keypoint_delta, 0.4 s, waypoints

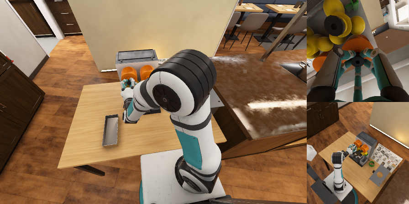R -150 495 548, -16 0 99, -15 -99 -2, 27, tips 0 -22 146, 21 -7 146, 13 17 145, -12 18 145, -22 -7 146. Base. Head -9 52. Camera 823, 0 78 62, 100 0 0

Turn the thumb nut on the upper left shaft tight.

R501499500488493498511507502t500501500i498501500m499499499r501498499l502500499 B500500500
